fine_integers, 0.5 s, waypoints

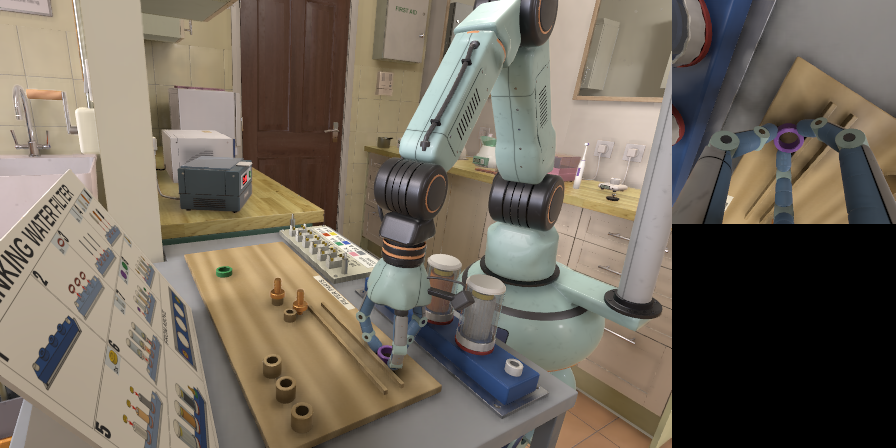R 385 105 27, 0 0 -100, 100 -2 0, 27, tips 0 -17 146, 22 12 146, -20 11 146. Base. Camera 719 475 382, -49 -82 -31, -87 50 6
38457,10454,2694,-22393,-21982,51,2732,0,-1660,14647,2198,1208,14617,-2036,1133,14605,0,0,0

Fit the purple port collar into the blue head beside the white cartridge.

38115,10858,9969,-21526,-22848,29,1234,0,-809,14272,1033,626,14168,-973,651,14187,13,4,-1
